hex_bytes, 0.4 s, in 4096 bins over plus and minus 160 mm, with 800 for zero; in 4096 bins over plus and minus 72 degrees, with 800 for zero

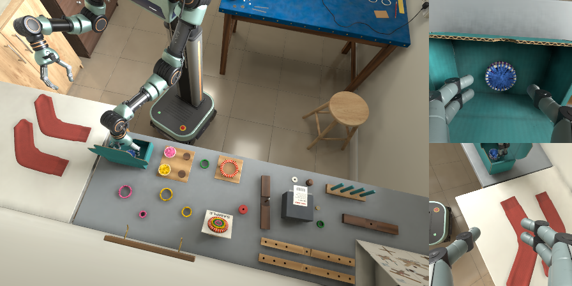R -644 927 662, 25 82 -51, -58 -29 -76, 59, tips 0 -38 146, 12 38 147, -12 38 147. L -369 1086 397, -3 99 -15, 98 0 -21, 79, tips 0 49 145, 12 -48 146, -12 -48 147. Base. Camera 1131, 3 92 38, 100 -3 0

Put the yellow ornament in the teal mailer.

7FA8017FE800800800870800800800800800800800800800857BB05CC80081D8715E1800800800800800800800800800800800800
